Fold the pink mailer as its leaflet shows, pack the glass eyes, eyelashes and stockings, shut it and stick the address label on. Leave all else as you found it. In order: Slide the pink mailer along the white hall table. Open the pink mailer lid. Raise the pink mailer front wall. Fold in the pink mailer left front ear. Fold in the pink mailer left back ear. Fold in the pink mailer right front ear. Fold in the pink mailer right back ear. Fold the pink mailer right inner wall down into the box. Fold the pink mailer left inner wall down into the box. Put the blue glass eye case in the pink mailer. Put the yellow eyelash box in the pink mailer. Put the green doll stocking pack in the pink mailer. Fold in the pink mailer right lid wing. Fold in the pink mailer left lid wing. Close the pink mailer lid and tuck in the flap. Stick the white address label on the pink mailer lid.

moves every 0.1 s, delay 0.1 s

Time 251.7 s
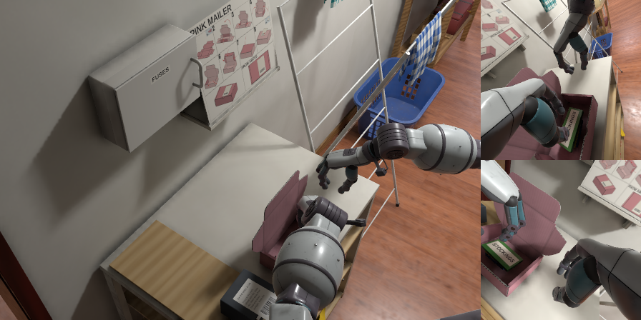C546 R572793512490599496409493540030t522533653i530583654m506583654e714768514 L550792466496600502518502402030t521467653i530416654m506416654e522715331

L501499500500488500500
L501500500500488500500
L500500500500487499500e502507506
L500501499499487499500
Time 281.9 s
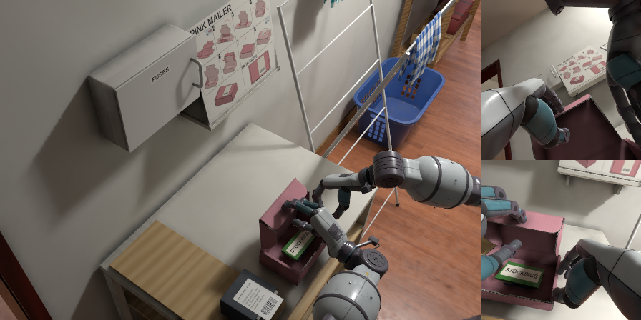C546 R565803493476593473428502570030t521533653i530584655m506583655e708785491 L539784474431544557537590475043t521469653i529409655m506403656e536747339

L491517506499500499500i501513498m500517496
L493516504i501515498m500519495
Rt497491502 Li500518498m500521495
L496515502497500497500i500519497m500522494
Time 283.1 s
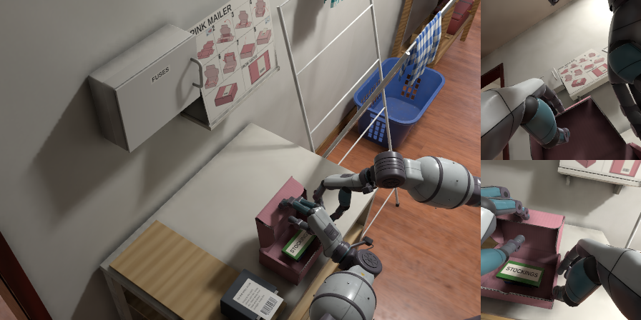C546 R566803493476593473428502570027t522536653i530583654m506584654e709785491 L537784475429539558533592478040t521469653i530411655m506407656e537747340

Rt498492501 Li501523494m501527490
Li501523494m501528490
Rt497491501 Li500523494
L496521503i500523494m500528489
Rt497490502 Li500523494
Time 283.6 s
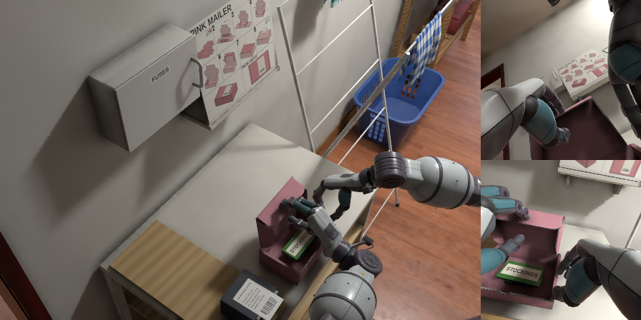C546 R565803493476593473428502570028t522535653i530583654m506584654e709785491 L537783475429539558532592478037t521469653i530414655m506409655e537748340

Lm501528489
Rt497490502 Lm501528489
Rt497489502 L495522503
hold
Rt497488502 L495521503i499522494m501528490
L496516503496500495500e499499501
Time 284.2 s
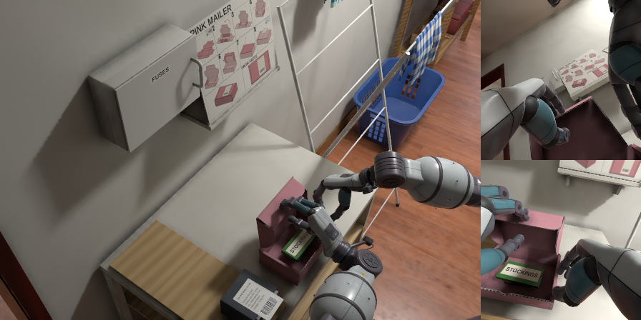C546 R565803493476593473428502570028t522535653i530583654m506584654e709785491 L537783475429538558532592479036t521469653i531415655m506410654e537748340

Rt496488502 L497510502497500496500m501528490e498497500
Rt496487501 L498504501497500497500e498497498
Rt496488501 L498500500498500498500i499515495e498497497
Rt496488501 L494501498501499502500i499509496m500516493e500500498
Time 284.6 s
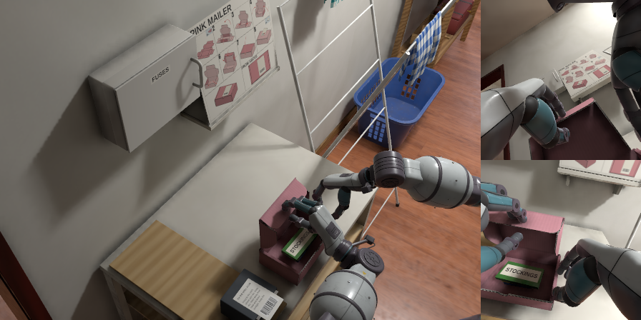C546 R565803493476593473428502570030t522533653i530583654m506584654e708785491 L538780475428539558532592478023t521469653i530427652m506423651e536746340

L489504494504497507500i500503499e503503500
L483507487506495511500i500497501m499503498e506506500
L480508481508493513500i500492503m500499500e507508499
L480508478505492510500i500487504m500495502e505507495
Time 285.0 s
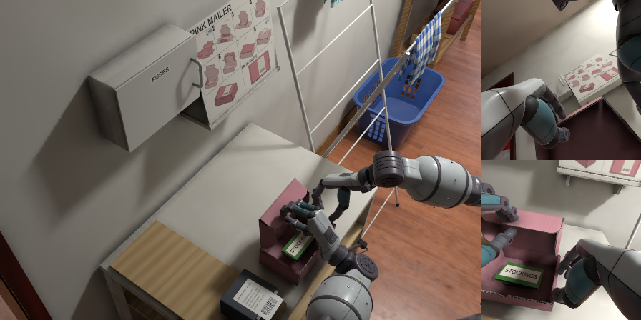C546 R565803494476593473428502570032t521531653i530583654m506584654e708785491 L533779471421524557520597486017t521469653i530431651m506432646e536747340

L481506478501492504500i500487503m500493503e503503491
Rt497491501 L485504482500493501500i500491502m500492503e501500491
Rt497492501 L490504487500496500500i500495501m500493504
L494505492499497500500m500492504
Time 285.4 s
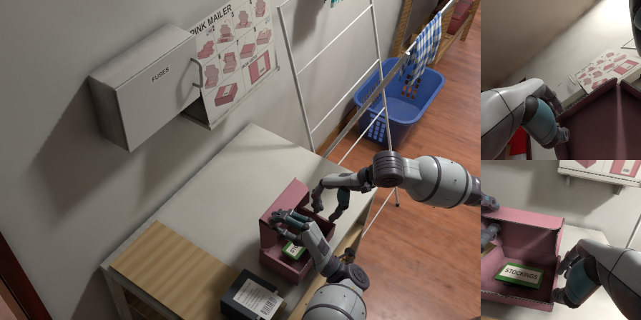C546 R564803494476593473428502570032t521531653i530583654m506584654e708785491 L526780462415517549514599491030t521469653i530416654m506421651e537748336

Rt497493502 L495504495m499493503
L497504497m500494502
L499504500
Rt497493501 L503504506500502499500m500499500
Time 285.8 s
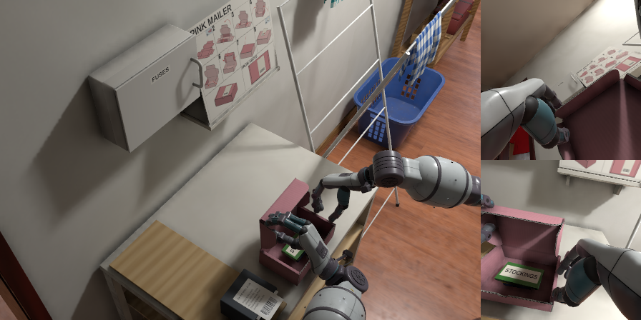C546 R565802494476593473428502570031t521532654i530583654m506584654e708785491 L525780460414517548514599491036t521469653i530413655m505412655e537748335

L508504512501505499500i500503499m500501499
L515503521501509499500m500502499e499500512
L520503528501512498500m500502500e498499516
L513503520i501503499
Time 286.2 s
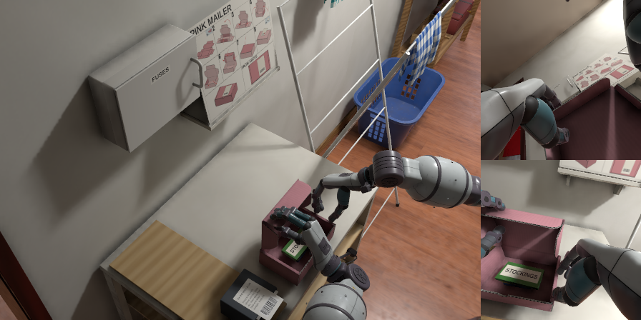C546 R565802494476593473428502570031t521532654i530583654m506584654e708785491 L530780467419517556514599491036t521469653i530414655m506413654e537748337

Rt498493500 L504503507500503499500i501503499m500502500
Li500504500
Li500504500
R499500501500500500500t497494501 L499501501500500500500m501503500
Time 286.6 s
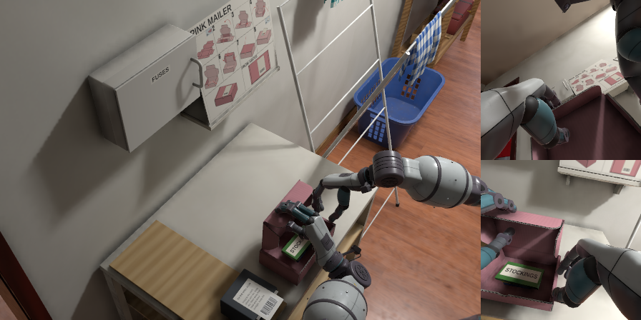C546 R565803494476593472428502570031t521532653i530583654m506584654e708785491 L532780471422517560515599491035t521469653i530414655m505413655e537748340

R499500501 Li500504499
Rt499498500
Rt502504499 Li500504499m500502499
Rt503506499
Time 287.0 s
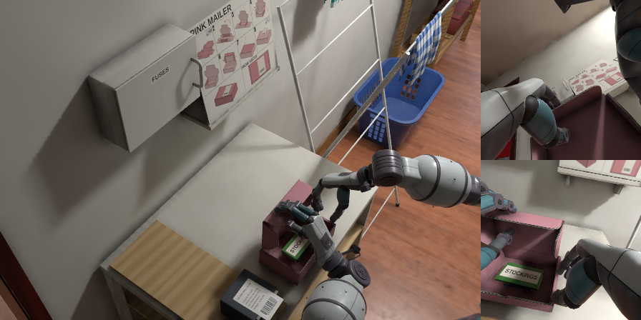C546 R564802494476593472428502570036t519527654i530583654m506584654e708785491 L532780471422517560514599491034t521469653i530415654m506414655e537748340

hold
R500504499 L501503501
R501509497t500501500 L506504506500503499500
R502512495501501500500 L510505512500506499500i499502500
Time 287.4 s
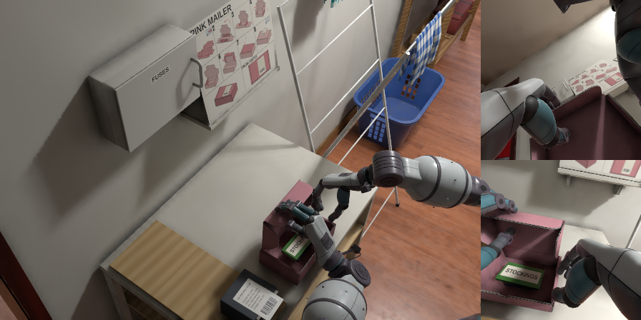C546 R564802493476593472428502570031t522532653i530583654m506584654e708785491 L532780472422517561514599491033t521469653i530416654m506415654e537748340

R502512496 L512506514500507499500
L512506517500508498500e499500510
L515506524500511498500e498498515
Rt498495501 L519505531501513498500i501504500m500502499e499499519
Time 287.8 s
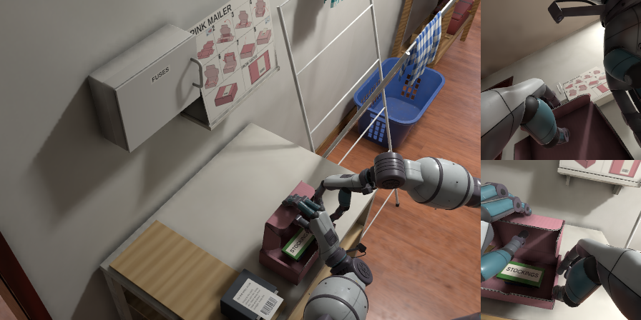C546 R565803493475593473429501570027t523536652i530583654m506584654e709786490 L538780477428517568515599491035t521469653i529414655m506413655e537748343

Rt498495502 L519504530501512498500e500500519
Rt498494502 L515503525501510499500i501505499m500504499e500499516
R499512499501500500500 L509503517500507499500
R499512498t497493502 L505504511499504499500i500505499m500505499
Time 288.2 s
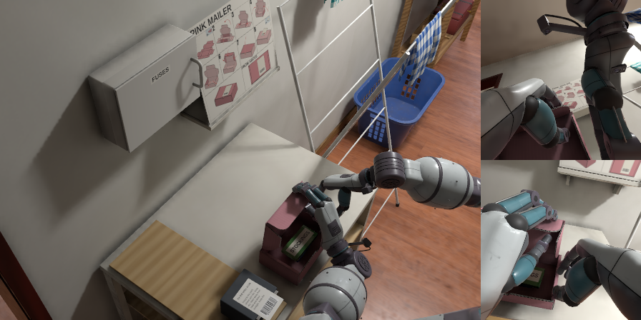C546 R565803493476593473429502570027t523536653i530583654m506584654e709785490 L546781490442516580514599491036t521469653i530414655m506412655e537748351

Rt497492502 L503504507499503499500i500505499
L502504506m500506499
Rt498490502
Rt499489502 L498505501
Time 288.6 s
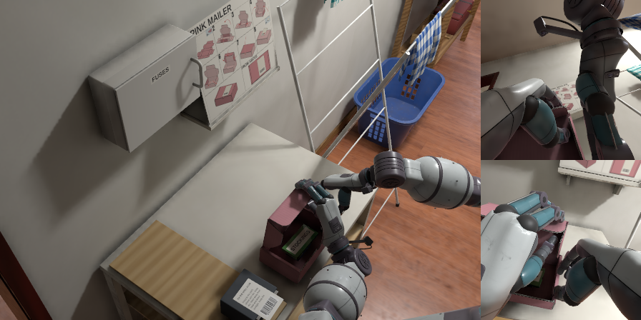C546 R565802493476593473428502570026t521537653i530583654m506584654e709785491 L548780493444516582515598491036t521469653i530414655m505411655e537748353

L494505495499498500500i500506498m501508498
Rt499488502 L489504487498495500500
Rt498488502 L484503479496491499500m501508498e498499484
Rt496487501 L481502473494488497500e497497480
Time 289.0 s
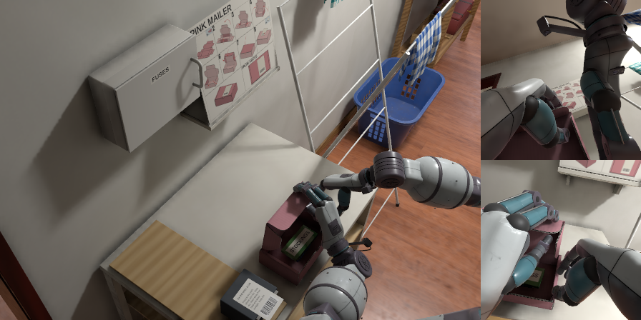C546 R565803493476593473429502570027t523536653i530583654m506584654e709785491 L546780489440517578515598490035t521469653i530415654m506413655e537748351

L480501471491486493500m500507498e497496477
Rt495487501 L483500474489487491500e498496478
Rt494487502 L486501479490489492500e498497483
Rt494486502 L490502486494492494500e499498490
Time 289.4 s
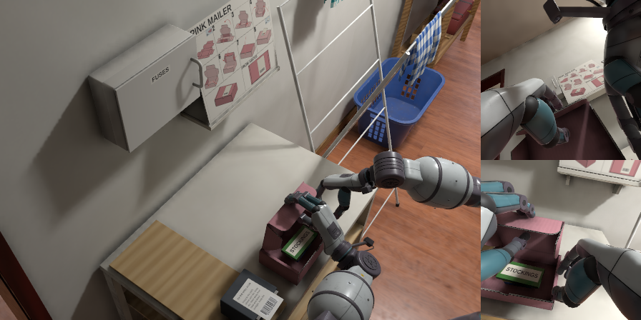C546 R565803493476593473429502570028t523534652i530583654m506584654e709785491 L539780477430532564526595481034t521469653i530415654m506414654e536746342

L494504493497496497500i499505500m499506499
hold
Rt494485502 L496504499499499499500
L496504499
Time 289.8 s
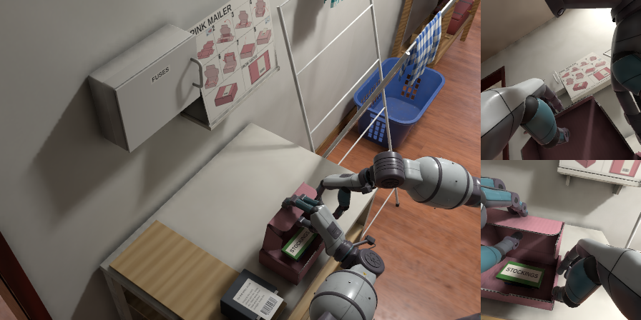C546 R565803493475593473429502570028t523534653i530583654m506584654e708785490 L538780475428537559530593479034t521469653i530415655m506414655e535746340

Rt493485502
Lt500503500i500502499m500503499
Rt493484502 L498502498499499497500t500506500i500498499m500499499
L499500497497499496500t500508500i500494499m500495499
Rt493484502 L501496496496500495500i500494500m500495499
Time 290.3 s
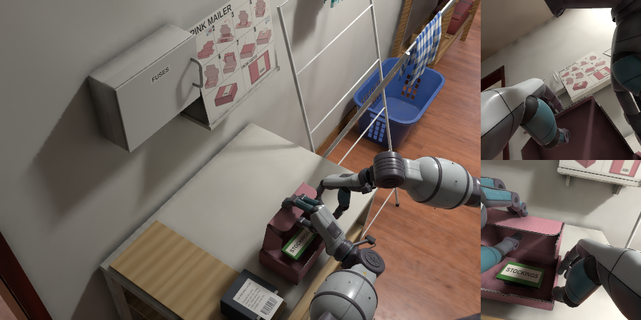C546 R565803493475593473429502570029t522534653i530583654m506584654e708785490 L538780475429538559532592478038t521472653i530414654m506413654e535746340

Rt493484502 L502493496497500495500i500495500m500495499
Rt493485502 L503494497497500496500
L503497498498500497500m500498500
L501498499499500498500m500500501
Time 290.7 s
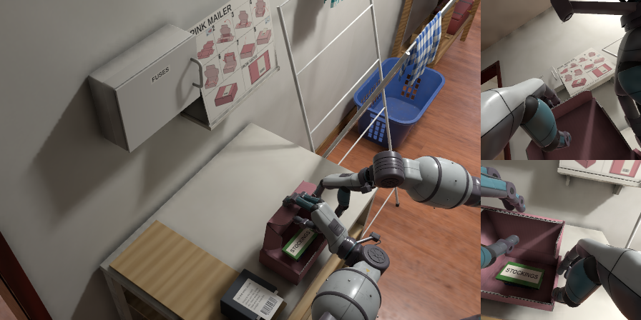C546 R565802493476593473429502570031t521532654i530583654m506584654e708785491 L540778473431546557537589474050t521477653i530407654m505407653e534744337

hold
hold
hold
Rt493487501i501501501
hold
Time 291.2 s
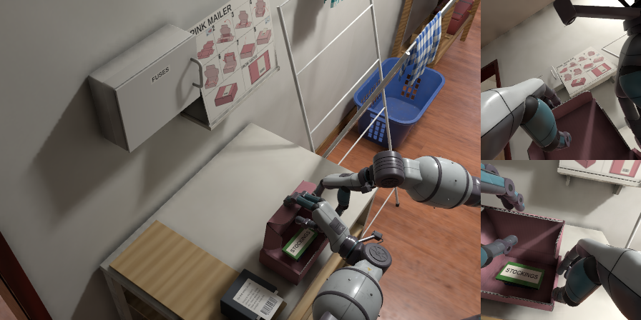C546 R565802493476593473429502570031t521532654i530583654m506584654e708785491 L540777473432547556539588473050t521478653i530407654m505407654e534743337

L499502501
Rt493487500 L500503501
L500502501
hold
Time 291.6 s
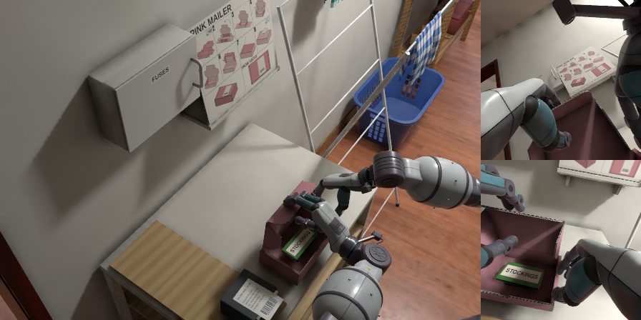C546 R565802493476593473429502570030t521532654i530583655m506584654e708785491 L540777473432547556539588473050t521478653i530407654m505407654e534743337

hold
Rt493487501i499500499 L503501508501503499500
L508501516503507498500e498499508
L512501523505510497500e498498511
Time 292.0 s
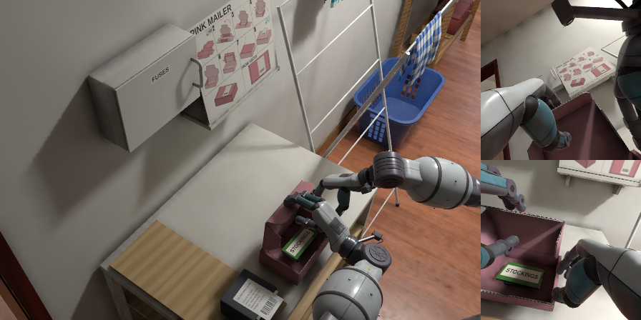C546 R565802493475593473429502570030t522533653i530584655m506584654e708786490 L540777473433547557539588473050t521478653i530407654m505407654e534744337

Rt493488501 L514502528506512497500e499499513
L513502528505512497500e499499513
L512502523504511497500e499500511
L508501516503507498500e500500508
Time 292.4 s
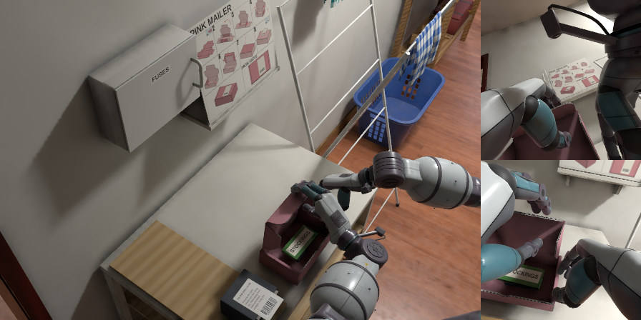C546 R565802493476593473429502570030t521533653i529584654m506584654e708786490 L546777484444544570538589474050t521478653i530407654m505407654e534743343

L505501510502504499500e500500506
Rt494488501 L503501507501503499500
L502502505
hold
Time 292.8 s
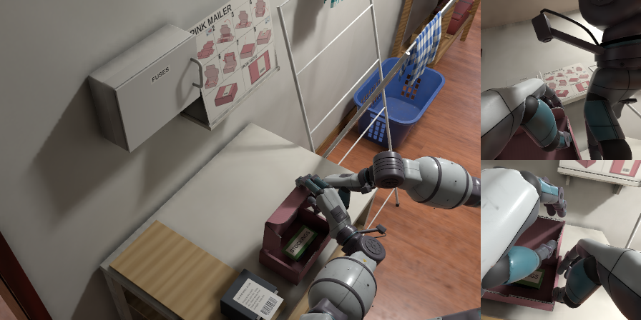C546 R565803493476593473429502570030t521533653i529584654m506584654e708786490 L551777491452543577537589474050t521478653i530407654m505407654e534743346

L500501501
Rt494488502
hold
Rt494489502
hold
L499501499
L495501493499498500500
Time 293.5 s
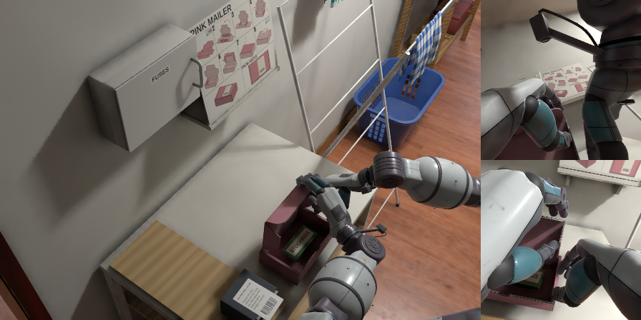C546 R565803493476593473429502570029t522534653i529584654m506584654e708786490 L551777492453543577537589474050t521478653i530407654m505407654e534743346

L489501485498494501500
L480501475496490503500e499498485
Rt493488501 L474501466494487504500e498495480
L472500462494485505500e499496478
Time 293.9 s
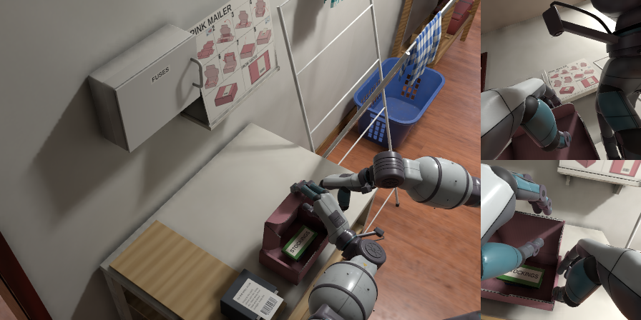C546 R565803493476593472429502570029t522534653i529584654m506584654e708786490 L546778485445544571538589474050t521478653i530407654m505407654e534743342

L471501461494484505500e500497479
L472501463494485505500e500497481
L474501466494486504500e500497483
L481502475495490503500e500499488
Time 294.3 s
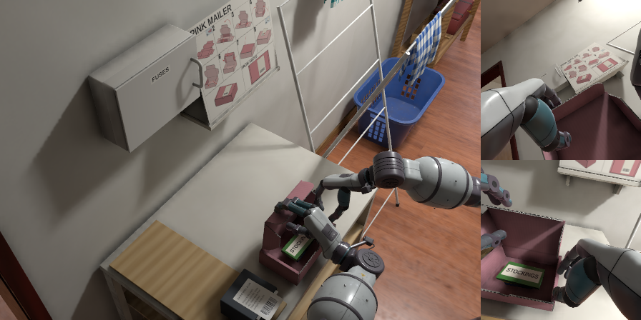C546 R565803493476593473429502570029t521534653i529584654m506584654e708786490 L532777465427546551537589474050t521478653i530407654m505407654e533741332

L488501485497494502500e500499493
Rt494487501 L492501492499496501500
L495500496
L498502498
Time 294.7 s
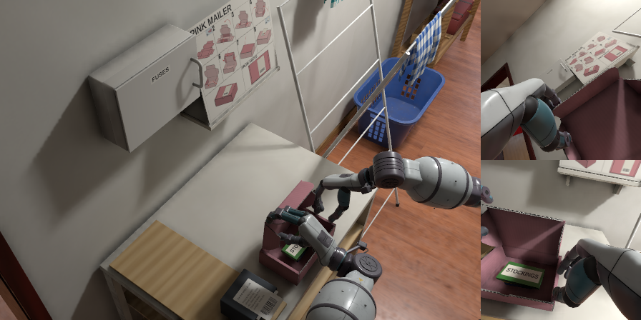C546 R565803493476593473429502570030t521533653i529584654m506584654e708786490 L527777458422546543538589474050t521478653i530407654m505407654e533740328

L500501500
L504499505499501498500
L509496510499504495500
L515494516499506492500e497495506
